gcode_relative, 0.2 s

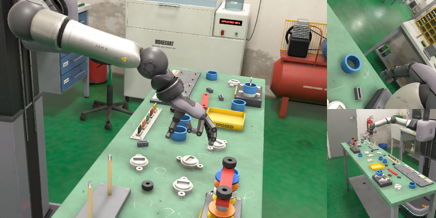R 544 -444 145, 0 0 -100, 100 0 0, 81, tips 13 -11 103, 20 89 104, 5 90 105, -9 34 56. Base. Camera 552 -1277 576, -8 91 -40, 99 12 6

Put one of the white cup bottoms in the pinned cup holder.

G91 G1 X0.6 Y1.0 Z-40.6 A0.0 B0.0 C0.4 S80.6
M100 (thumb) 0.1 3.7 0.9
M100 (index) -0.1 -6.0 1.0
M100 (middle) 0.5 -4.0 0.0
